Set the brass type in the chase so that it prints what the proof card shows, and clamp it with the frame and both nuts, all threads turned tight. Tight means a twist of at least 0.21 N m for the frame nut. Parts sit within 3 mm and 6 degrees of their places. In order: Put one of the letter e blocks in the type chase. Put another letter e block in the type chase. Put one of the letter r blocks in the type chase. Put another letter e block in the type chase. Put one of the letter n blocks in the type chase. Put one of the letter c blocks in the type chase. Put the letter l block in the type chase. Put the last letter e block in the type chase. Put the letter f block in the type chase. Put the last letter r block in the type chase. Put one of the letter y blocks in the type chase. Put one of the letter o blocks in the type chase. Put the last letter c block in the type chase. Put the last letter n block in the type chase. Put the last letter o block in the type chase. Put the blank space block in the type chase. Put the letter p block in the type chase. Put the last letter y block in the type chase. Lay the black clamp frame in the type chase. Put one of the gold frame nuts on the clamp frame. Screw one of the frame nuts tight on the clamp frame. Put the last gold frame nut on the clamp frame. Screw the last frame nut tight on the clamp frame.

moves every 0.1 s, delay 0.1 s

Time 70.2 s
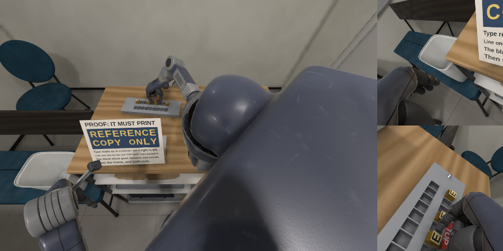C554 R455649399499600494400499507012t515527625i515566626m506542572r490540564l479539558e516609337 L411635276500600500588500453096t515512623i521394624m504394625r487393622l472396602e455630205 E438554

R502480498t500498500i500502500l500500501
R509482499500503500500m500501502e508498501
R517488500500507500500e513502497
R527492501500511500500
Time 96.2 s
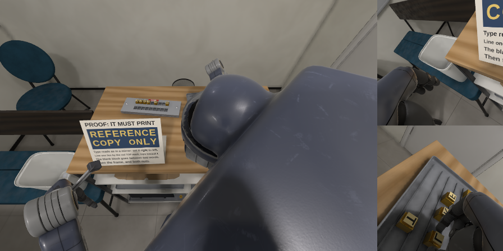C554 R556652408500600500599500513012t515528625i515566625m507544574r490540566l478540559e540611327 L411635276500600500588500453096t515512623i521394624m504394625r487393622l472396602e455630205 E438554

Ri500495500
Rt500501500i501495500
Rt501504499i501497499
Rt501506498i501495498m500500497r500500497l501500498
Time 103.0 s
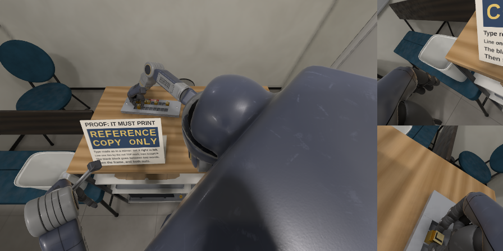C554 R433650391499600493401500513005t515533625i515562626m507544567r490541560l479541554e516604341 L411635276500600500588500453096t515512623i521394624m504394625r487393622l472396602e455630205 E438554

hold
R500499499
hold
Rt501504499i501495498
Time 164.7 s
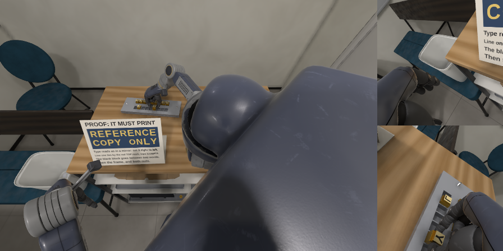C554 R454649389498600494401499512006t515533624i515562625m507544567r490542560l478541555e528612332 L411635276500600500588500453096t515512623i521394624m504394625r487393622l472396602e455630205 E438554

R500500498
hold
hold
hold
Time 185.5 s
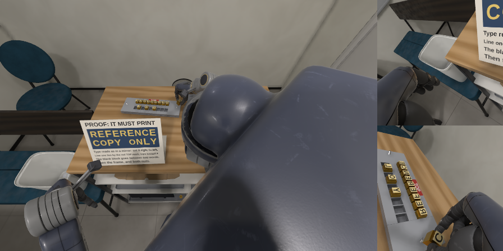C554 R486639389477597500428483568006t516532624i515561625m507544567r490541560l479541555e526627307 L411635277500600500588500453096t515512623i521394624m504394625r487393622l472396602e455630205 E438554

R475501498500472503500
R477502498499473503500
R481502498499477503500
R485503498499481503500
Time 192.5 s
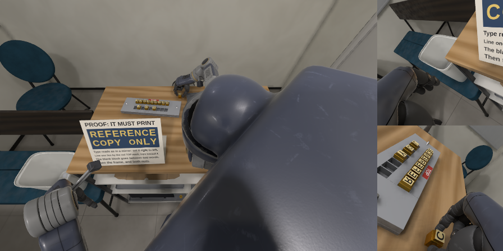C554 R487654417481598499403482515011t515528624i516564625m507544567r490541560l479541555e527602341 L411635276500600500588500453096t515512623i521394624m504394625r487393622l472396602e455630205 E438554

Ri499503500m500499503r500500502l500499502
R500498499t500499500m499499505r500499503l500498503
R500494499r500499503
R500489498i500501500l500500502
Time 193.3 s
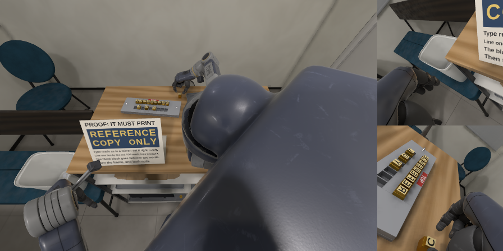C554 R487647417481598499403482515015t515526624i515569625m506543573r491540565l479539559e528602341 L411635276500600500588500453096t515512623i521394624m504394625r487393622l472396602e455630205 E438554

R501497498500514498500
R502498498500518498500
R502499498500522497500e506519479
R503498498499525497500
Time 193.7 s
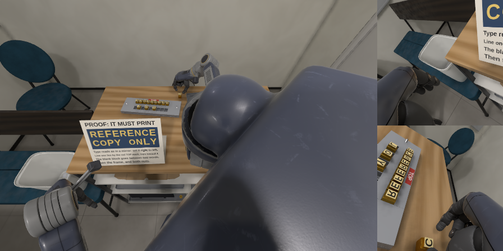C554 R488646417485599503409485538016t515526624i515569625m506544574r490540566l479539560e530609334 L411635276500600500588500453096t515512623i521394624m504394625r487393622l472396602e455630205 E438554

R502497498499527497500
R502498498499528497500
R502498498498529497500
R502498499498529497500
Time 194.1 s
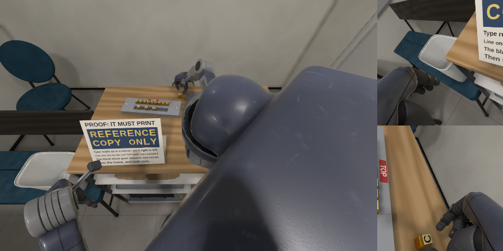C554 R489645417492600506436491576016t515526624i515569625m506544574r490540566l479539560e529618323 L411635276500600500588500453096t515512623i521394624m504394625r487393622l472396602e455630205 E438554

R502498499498529498500
R502498499497529498500
R503498499497528498500
R503499499497527498500
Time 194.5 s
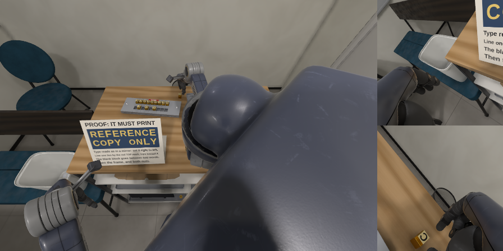C554 R490645417497600504469495595016t515526624i515569625m506544574r490540566l479539560e526621321 L411635276500600500588500453096t515512623i521394624m504394625r487393622l472396602e455630205 E438554

R502499499498524498500
R502499499498520499500
R501499499498515499500
R501499499499511499500
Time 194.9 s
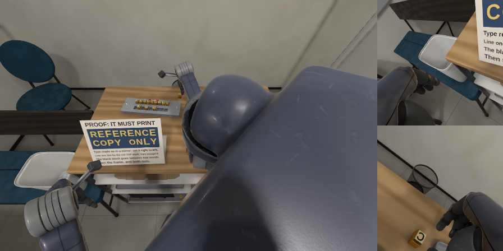C554 R491645416500600501503499600016t515526624i515569625m506544574r490540566l479539560e522621322 L411635277500600500588500453096t515512623i521394624m504394625r487393622l472396602e455630205 E438554

R501499499499506500500
hold
hold
R494505499500498500500
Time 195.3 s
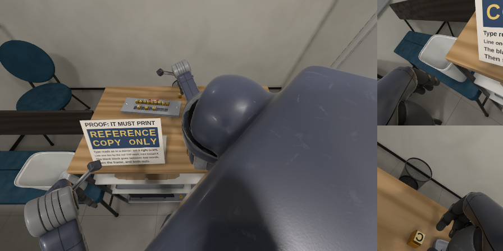C554 R491645417500600500510500599016t515526624i515569625m506544574r490540566l479539560e520620323 L411635276500600500588500453096t515512623i521394624m504394625r487393622l472396602e455630205 E438554

R489510499500497500500
R490513499e500501500
R494513499e501501499
R498511499
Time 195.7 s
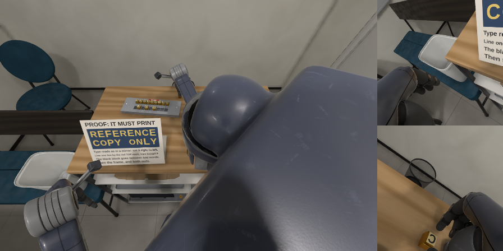C554 R488650417500600499508501600016t515526624i515569625m506544574r490540566l479539560e520620323 L411635276500600500588500453096t515512623i521394624m504394625r487393622l472396602e455630205 E438554

R500508499
hold
hold
Rt501504500i500497500
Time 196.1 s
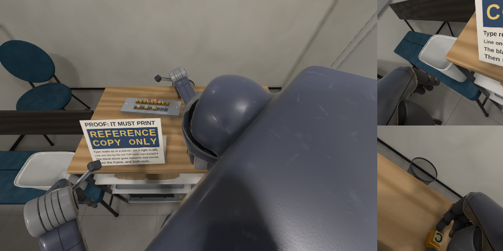C554 R487653417500600499508501600016t515526624i515569625m506544574r490540566l479539560e520621322 L411635276500600500588500453096t515512623i521394624m504394625r487393622l472396602e455630205 E438554

Rt501505500i500496500
Rt500505500i500496500
Rt500504500i500496500
Rt500499500i500496500
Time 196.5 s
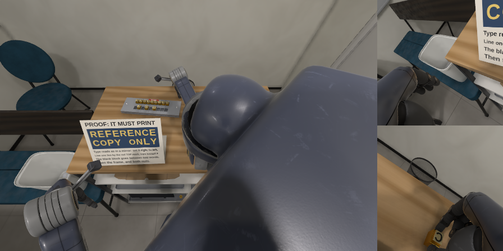C554 R487653417500600500508500600009t515530625i515565626m506544574r490540566l479539560e520621322 L411635276500600500588500453096t515512623i521394624m504394625r487393622l472396602e455630205 E438554

Rt500501499i500498499
Rt500505499i500496499m500500498r500501498l500500498
Rm500500497r500500497l500500497
Rm500500497
Rt501505499i501496499m500500497r500500497l501500497
Rm500500497l501501498
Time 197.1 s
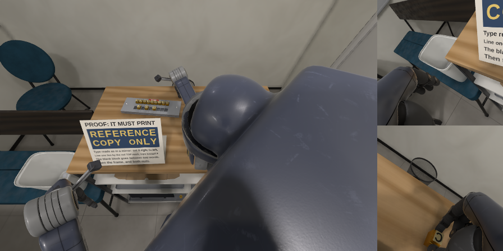C554 R487653417500600500508500600009t515530624i515564625m506544572r490540563l479539557e520621322 L411635276500600500588500453096t515512623i521394624m504394625r487393622l472396602e455630205 E438554

Rm500500497r500501498
Rt500505499l500501499
hold
R500495498
R500489498m500500499r500501499l500500499
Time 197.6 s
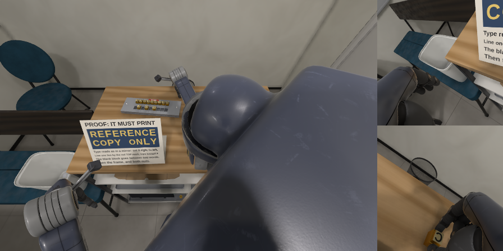C554 R487653417500600499508501600008t515531625i516564625m506544568r490541561l479540555e520621322 L411635276500600500588500453096t515512623i521394624m504394625r487393622l472396602e455630205 E438554

R501482499
R500478499
R498480494499500501500
R495485488498500503500
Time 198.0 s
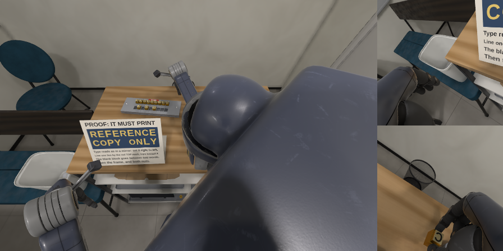C554 R487645416499600499508501600008t515531625i516564625m506544567r490541560l478540554e519620324 L411635276500600500588500453096t515512623i521394624m504394625r487393622l472396602e455630205 E438554

R491488481497500505500
R487489475495500506500
R484491470495501506500
R482493467495501506500
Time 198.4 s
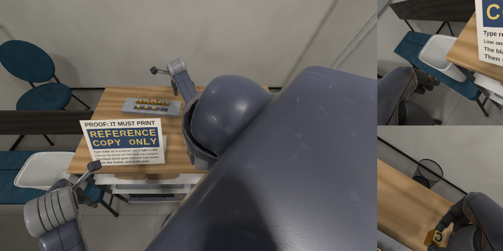C554 R481640405491599493508507599008t515531624i516564625m506544567r490541560l478540554e518622321 L411635276500600500588500453096t515512623i521394624m504394625r487393622l472396602e455630205 E438554

R482496466495501506500e499506489
R484498468495500506500
R487501473495500506500
R489503478495501506500
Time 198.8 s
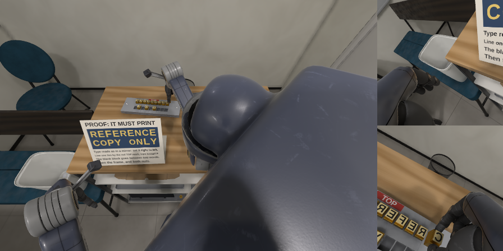C554 R474640393483598487508514599008t515531624i516564625m506544567r490541560l478540554e518624317 L411635277500600500588500453096t515512623i521394624m504394625r487393622l472396602e455630205 E438554

R493505485496501505500
R496505491497500504500
R499502496
R501500499499500501500
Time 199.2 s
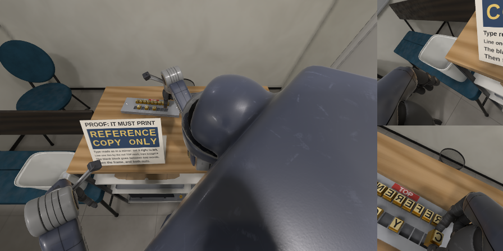C554 R471642388476595482508520598008t515531624i516564625m506544567r490541560l478540554e517626312 L411635277500600500588500453096t515512623i521394624m504394625r487393622l472396602e455630205 E438554

hold
hold
R500505498500501501500
R499511497501502502500
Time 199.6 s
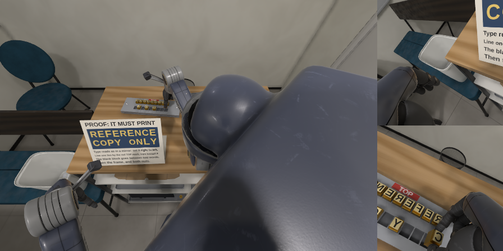C554 R471642388475595482508521598008t515531624i516564625m506544567r490541560l478540554e517626312 L411635277500600500588500453096t515512623i521394624m504394625r487393622l472396602e455630205 E438554

R500511498
R500508499
R500506499
R501503499
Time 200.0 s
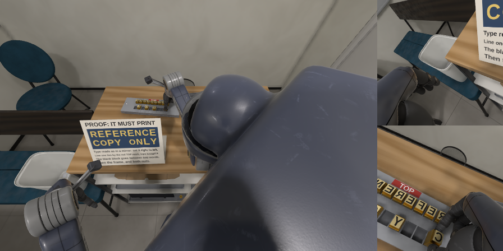C554 R471647388474595483509520597008t515531624i516564625m506544567r490541560l478540554e517627309 L411635277500600500588500453096t515512623i521394624m504394625r487393622l472396602e455630205 E438554

R503501501
R504500502501500499500
R501499499505500493500
R497500496509500487500
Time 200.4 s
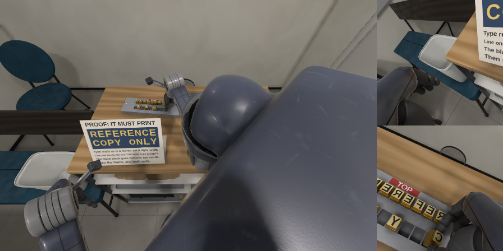C554 R472648388476596484509519598009t515530625i516564625m506544567r490541560l478540554e517628309 L411635277500600500588500453096t515512623i521394624m504394625r487393622l472396602e455630205 E438554

R494502495509500485500
R494503496507500486500
R496503497504500491500
R498502498
